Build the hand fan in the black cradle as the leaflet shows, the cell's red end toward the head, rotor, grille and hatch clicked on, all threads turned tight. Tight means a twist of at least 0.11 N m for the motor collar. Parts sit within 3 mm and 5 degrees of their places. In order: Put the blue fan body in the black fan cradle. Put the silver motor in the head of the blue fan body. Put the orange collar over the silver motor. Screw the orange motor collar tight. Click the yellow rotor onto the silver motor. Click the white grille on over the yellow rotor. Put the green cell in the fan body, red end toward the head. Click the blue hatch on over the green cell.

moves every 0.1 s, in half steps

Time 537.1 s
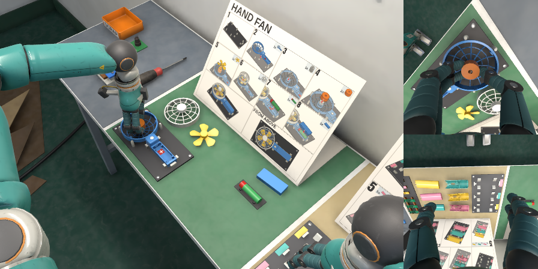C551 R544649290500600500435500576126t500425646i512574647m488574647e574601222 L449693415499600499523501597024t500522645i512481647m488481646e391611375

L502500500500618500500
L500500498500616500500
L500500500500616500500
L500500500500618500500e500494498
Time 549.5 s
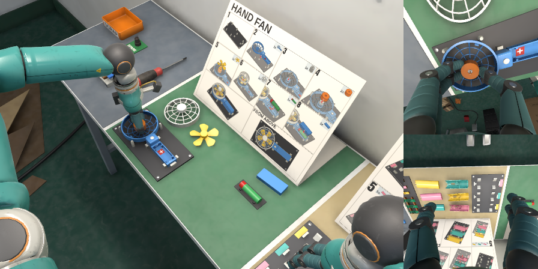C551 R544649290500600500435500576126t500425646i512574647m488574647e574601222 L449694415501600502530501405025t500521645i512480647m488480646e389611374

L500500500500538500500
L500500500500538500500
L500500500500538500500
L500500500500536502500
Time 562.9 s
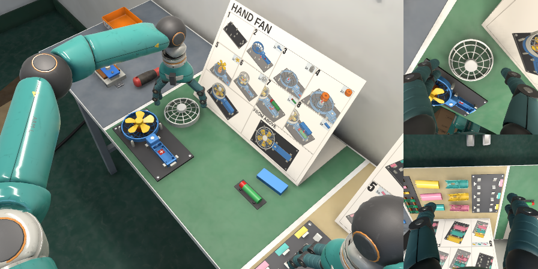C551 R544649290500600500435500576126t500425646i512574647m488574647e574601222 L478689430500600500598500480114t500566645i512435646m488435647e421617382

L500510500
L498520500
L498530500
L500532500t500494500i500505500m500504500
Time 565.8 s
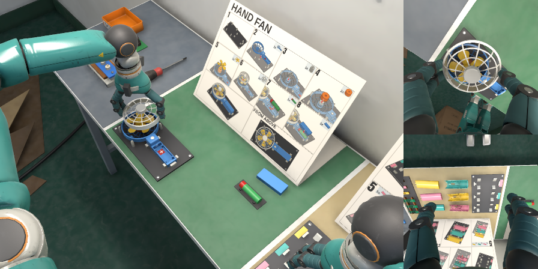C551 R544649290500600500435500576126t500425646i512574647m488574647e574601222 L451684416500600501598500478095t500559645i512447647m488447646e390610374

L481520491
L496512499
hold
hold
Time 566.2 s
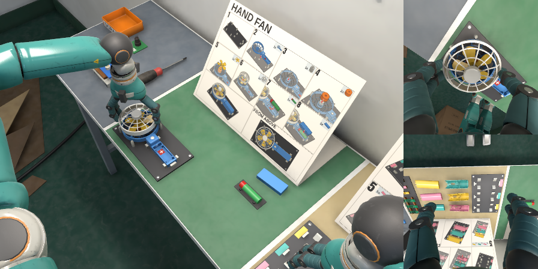C551 R544649290500600500435500576126t500425646i512574647m488574647e574601222 L449687415500600500598500478095t500559645i512447647m488447646e388610373

L500500500
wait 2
L502502498
L502504498500498500500
L502508498
L500510500
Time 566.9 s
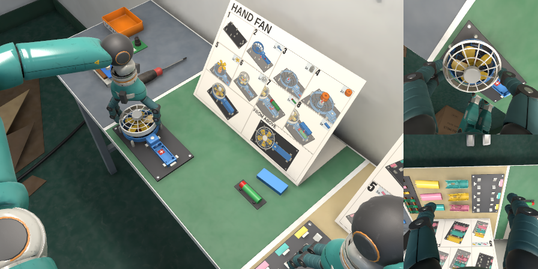C551 R544649290500600500435500576126t500425646i512574647m488574647e574601222 L449688415500600500598500479095t500559645i512447647m488447646e389610373

L500512500
L500514500
L500516500
L500518500
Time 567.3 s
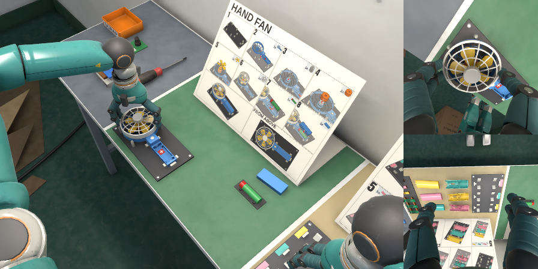C551 R544649290500600500435500576126t500425646i512574647m488574647e574601222 L449690415500600500598500479095t500559645i512447646m488447646e389611374

L500524500
L500530500
L500532500t500458496i500531498m500533497
L498532500
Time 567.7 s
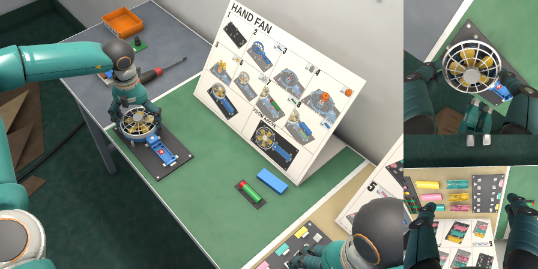C551 R544649290500600500435499576126t500425646i512574647m488574647e574601222 L449691415500600501598500479095t500558645i512446646m488447646e389611374

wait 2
L498524500
L498516500
L498508500
L498502500
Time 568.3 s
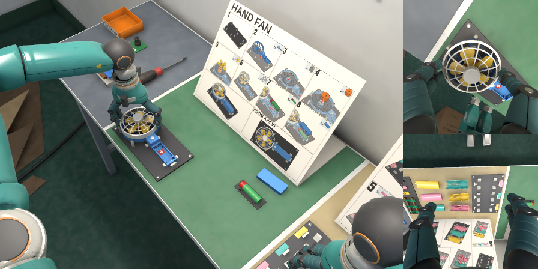C551 R544649290500600500435500576126t500425646i512574647m488574647e574601222 L449691415500600500598500479095t500558645i512446646m488447646e389611374

L500498500
L500494500
hold
hold
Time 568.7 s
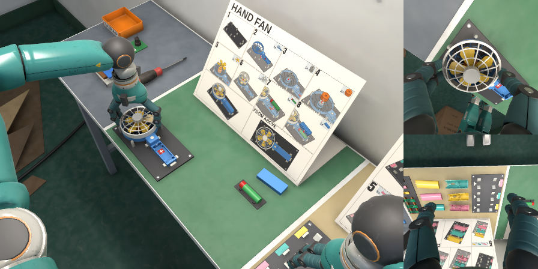C551 R544649290500600500435500576126t500425646i512574647m488574647e574601222 L449690415500600500598500479095t500558645i512446646m488447646e389611374

L500498500
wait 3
L500502500t500479500i500516500m500517500
L500506500t500501500i500500501m500500501
Lt500501500i500499500m500499500
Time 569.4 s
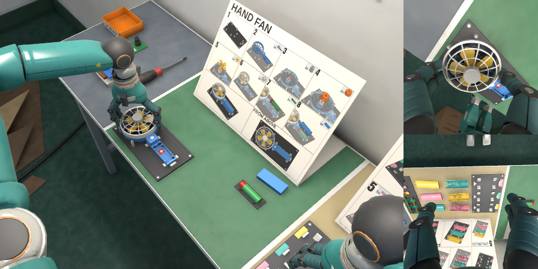C551 R544649290500600500435500576126t500425646i512574647m488574647e574601222 L449690415500600500598500479096t500559645i512446646m488446646e389611374

Lt500502500i500497500m500497500
Lt500503500i500497500m500497500
Lt500506500i500493500m500493500
Lt500508500i500491500m500490500
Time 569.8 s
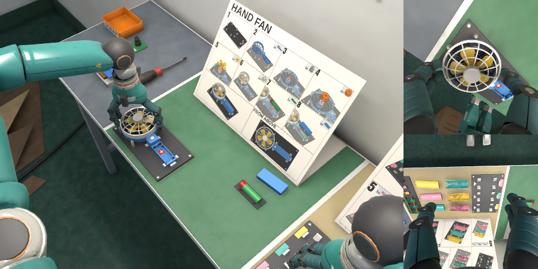C551 R544649290500600500435500576126t500425646i512574647m488574647e574601222 L449690415500600500598500479108t500565645i512440646m488440646e389611374

L500494500t500504500i500493500m500493500
L500476500t500501501
L502458500t500490501i500505500m500506500
L509452493500498500500t500483500i500512500m500513500
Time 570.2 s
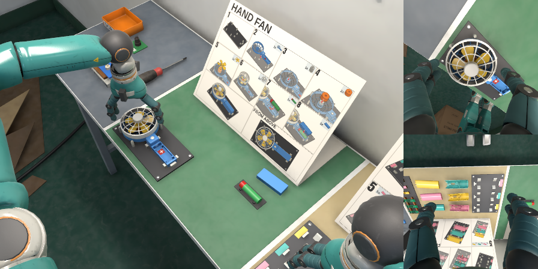C551 R544649290500600500435500576126t500425646i512574647m488574647e574601222 L449684415500600500598500479108t500563646i512437646m488438646e388610373

L520456483500494500500t500486500i500512500m500513500
L545470463500486500500t500493500i500512500m500513500
L569484446500480500500t500497500i500512500m500513500e532494512
L582498436500474500500t500497500i500512500m500513500
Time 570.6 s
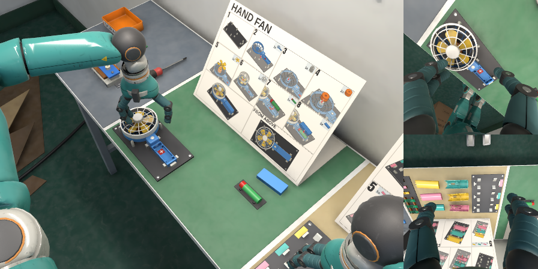C551 R544649290500600500435500576126t500425646i512574647m488574647e574601222 L458679408500600500599500488084t500552646i512451646m488452646e391609374

L588502433500468500500t500495500i500512500m500513500
L588506433498464500500t500492500i500512500m500512500
L586506434498464500500t500491500i500512500m500512500
L586506434500462500500t500491500i500512500m500512500
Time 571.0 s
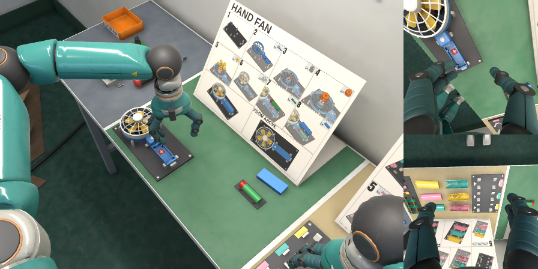C551 R544649290500600500435500576126t500425646i512574647m488574647e574601222 L479680391500600500599500517059t500543646i512466647m488469646e404610379

L586506434500462500500t500490500i500512500m500510500e572496512
L586506434500460498500t500488500i500505500m500505500
L588506433500462498500t500488500i500505500m500503500
L588508433500464500500t500488500i500503500
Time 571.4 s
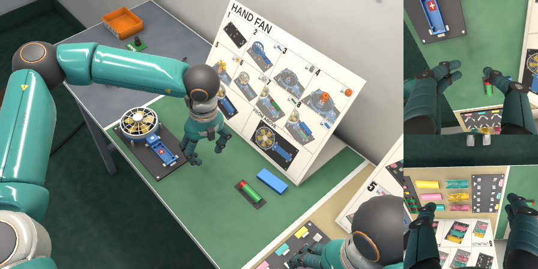C551 R544649290500600500435500576126t500425646i512574647m488574647e574601222 L495681379500600500591500541040t500532646i512474647m488476646e421610381

L588508433500466500500t500493498i500508498m500508498
L584512434500470498500t500497500i500502500m500501500
L578516439500476498500t500494498i500504499m500504499e585508486
L560522453500486500500t500485496i500509498m500509498e569504485
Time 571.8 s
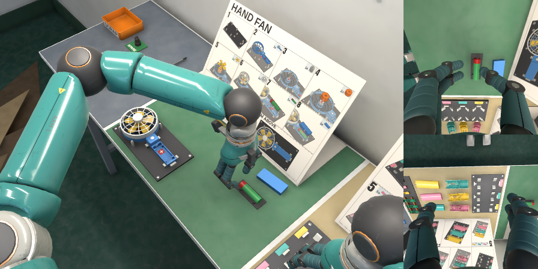C551 R544649290500600500435500576126t500425646i512574647m488574647e574602222 L515684363500600500579500561026t500523644i512480646m488480646e441612379

L535526473500494500500t500499500i500501500m500500501e539508491
L517518490t500504502i500496501m500495501
L504512497m500493502
L500504500
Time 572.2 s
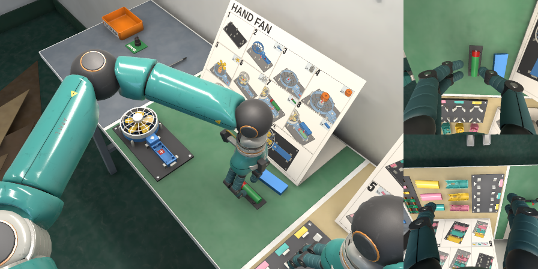C551 R544649290500600500435500576126t500425646i512574647m488574647e574601222 L519688361500600500578500562028t500523645i512478646m488478646e447613378

hold
hold
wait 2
L506510501
L510520503500498500500
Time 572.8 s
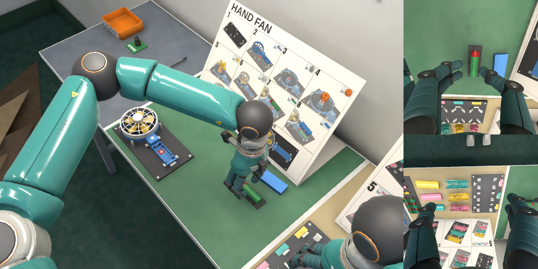C551 R544649290500600500435500576126t500425646i512574647m488574647e574601222 L519689361500600500578500562029t500524646i512478646m488478647e447614378

L513528504
L513532504t500496500i500503500m500504500
L508532503t500495500i500504500m500505500
L502526500t500495500i500504500m500505500
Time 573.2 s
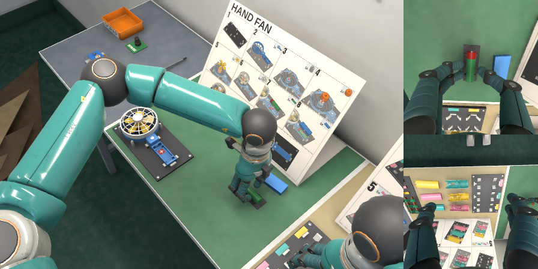C551 R544649290500600500435500576126t500425646i512574647m488574647e574601222 L522695361500600500578500563023t500520646i512480646m488481647e450617377

L500516500t500495500i500504500m500505500
L500510500t500495500i500504500m500505500
Lt500495500i500504500m500505500
L500502500t500495500i500504500m500501500
Lt500501500i500504501
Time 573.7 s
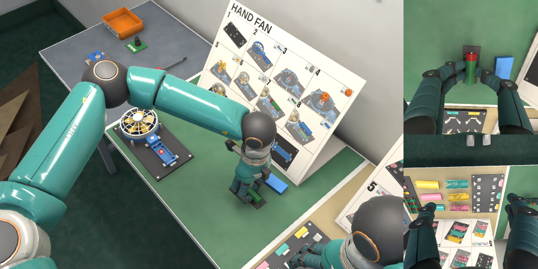C551 R544649290500600500435500576126t500425646i512574647m488574647e574601222 L522697361500600500578500563014t500515646i512484647m488484647e451618377

Lt500497499i500501500m500504499
Lt500494497i500503498m500507498
Lt500490496i500506497m500509497
Lm500508497
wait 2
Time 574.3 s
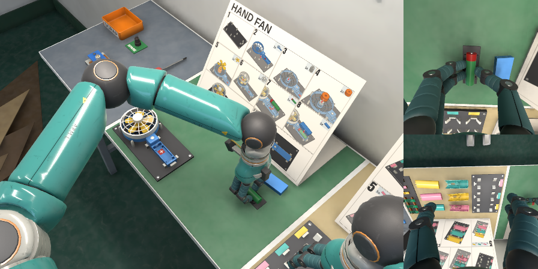C551 R544649290500600500435500576126t500425646i512574647m488574647e574601222 L522697361500600500578500563013t500515645i512485646m488485647e451619377

L494486503
L485470508
L461466524
L432472538
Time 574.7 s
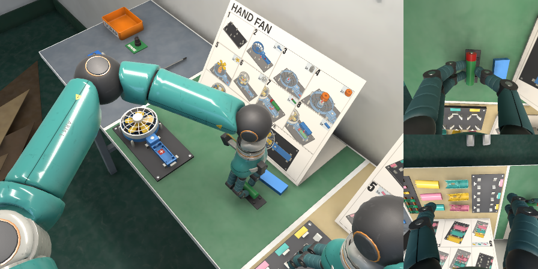C551 R544649290500600500435500576126t500425646i512574647m488574647e574601222 L518693364500600500578500563013t500515645i512485646m488485647e446616379

L412480548
L404486553
L403490556
L403490556500502500500e403480497
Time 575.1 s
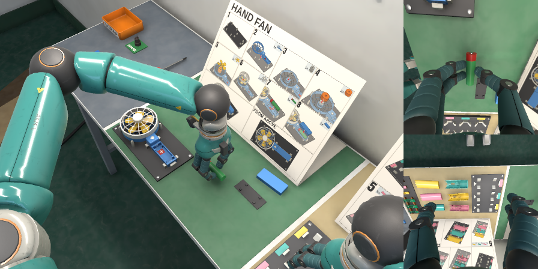C551 R544649290500600500435500576126t500425646i512574647m488574647e574601222 L498689375500600500578500563013t500515645i512485646m488485647e424613382

L403492556e404480491
L402492554e407490486
L406498553
L414506548
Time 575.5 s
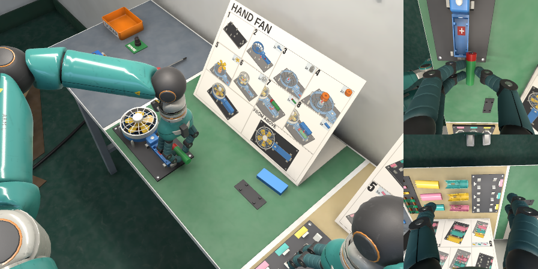C551 R544649290500600500435500576126t500425646i512574647m488574647e574601222 L477688387501600500579499562013t500515645i512485646m488485647e404610379

L436514535
L463518521
L483516510
L497510505
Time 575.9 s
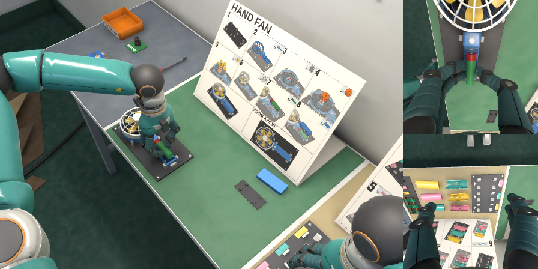C551 R544649290500600500435500576126t500425646i512574647m488574647e574601222 L467691392501600500579499562013t500515645i512485646m488485647e396611377

hold
hold
hold
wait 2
L500502498500502500500
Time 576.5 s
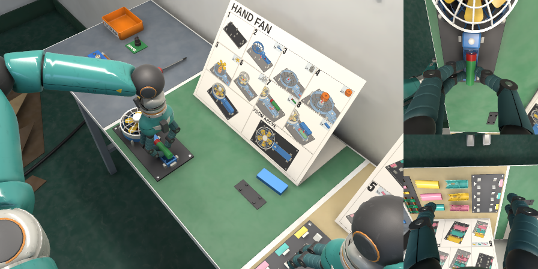C551 R544649290500600500435500576126t500425646i512574647m488574647e574601222 L467691393500600500579500562013t500515645i512485646m488485647e396611377

L500504498498502500500
L498506498498502500500
L500508500
L500508500
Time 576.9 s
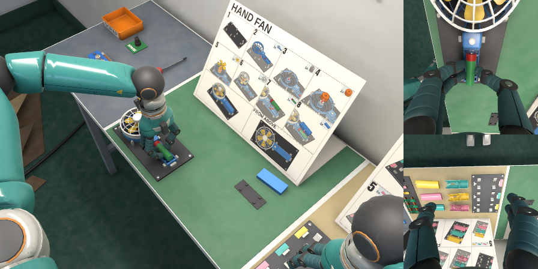C551 R544649290500600500435500576126t500425646i512574647m488574647e574601222 L467693392500600499579500561013t500515645i512485646m488485647e397611377

L500508500
L500506500
hold
hold
Lt500495499i500503499m500503499
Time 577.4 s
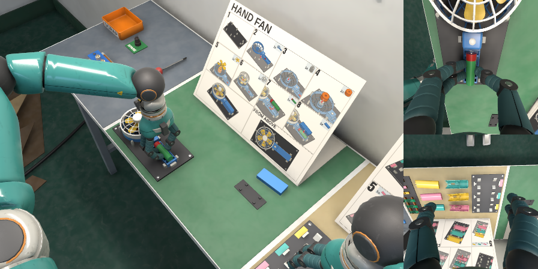C551 R544649290500600500435500576126t500425646i512574647m488574647e574601222 L467694392500600499579500561013t500515645i512485646m488486646e397611377

L500504500t500499500i500501500m500500501
Lt500501500i500498500m500498500
Lt500503499i500497500m500497500
L500502500t500503499i500495500m500495500
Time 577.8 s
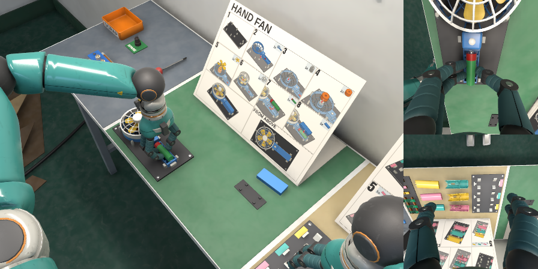C551 R544649290500600500435500576126t500425646i512574647m488574647e574601222 L467694392500600499579500561015t500517646i512484646m488485646e397611377

Lt500504499i500495500
Lt500503500i500495501m500495501
L502496500t500504500i500496500m500495500
L508480497t500511500i500490500m500489500
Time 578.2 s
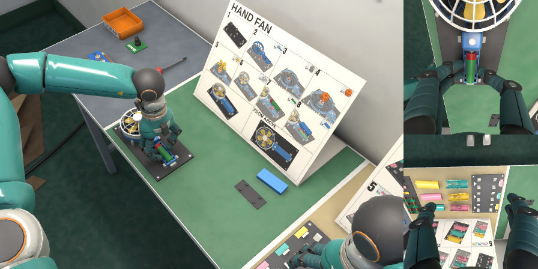C551 R544649290500600500435500576126t500425646i512574647m488574647e574601222 L467694392500600499579500561024t500520645i512480646m488480647e397611377

L521468493i500491500
L552468483500498500500
L585474472500496500500
L610482465500494500500e600502521
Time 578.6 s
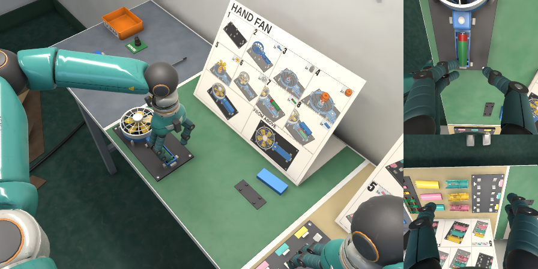C551 R544649290500600500435500576126t500425646i512574647m488574647e574601222 L478687389500600499579500562043t500531645i512471646m488470647e405611379

L618488464500492500500e611500515
L622490463500492500500e614500507
L624494461500492500500
L620494461502492500500
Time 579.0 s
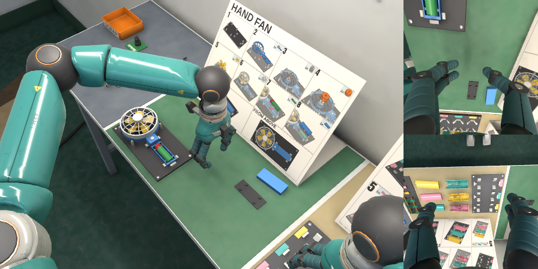C551 R544649290500600500435500576126t500425646i512574647m488574647e574601222 L504685380500600499575501566044t500531645i512470646m488470647e430612381

L622494461502492500500
L620498461502494500500
L612504464500494498500
L583514474
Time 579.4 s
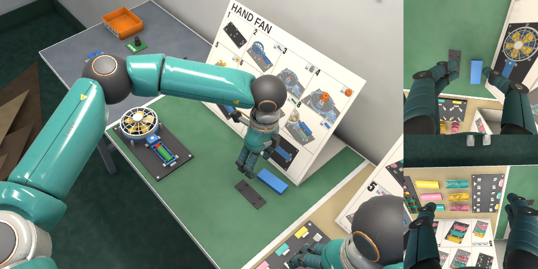C551 R544649290500600500435500576126t500425646i512574647m488574647e574601222 L526685373499600500572501570044t500531645i512470646m488470647e455615375

L552522483
L523518493502500500500
L508510499
hold
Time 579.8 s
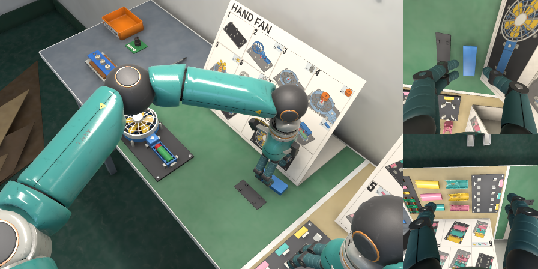C551 R544649290500600500435500576126t500425646i512574647m488574647e574601222 L536688370500600500571500571044t500531645i512470646m488470647e462618372

hold
L498500500
hold
hold
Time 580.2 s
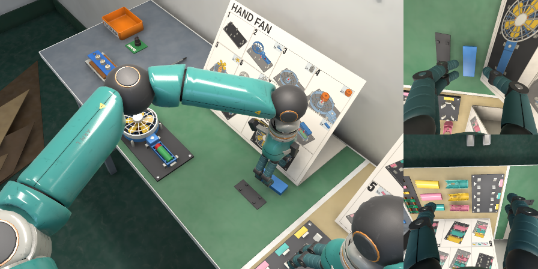C551 R544649290500600500435500576126t500425646i512574647m488574647e574601222 L536689370500600500571500571044t500531645i512470646m488470647e462618372

L500510498
L497520496
L497530496
L497534496500498500500t500497500i500504500m500504500
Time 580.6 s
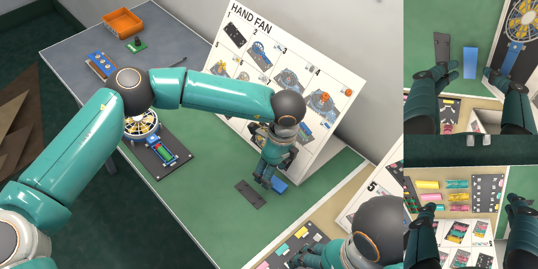C551 R544649290500600500435500576126t500425646i512574647m488574647e574601222 L536692369500600500571500571044t500531645i512470646m488470647e462620372

L498532498t500496500i500505500m500505500
L500524500m500505500
L500518500t500496500i500505500m500505500
L500510500t500496500i500505500m500505500
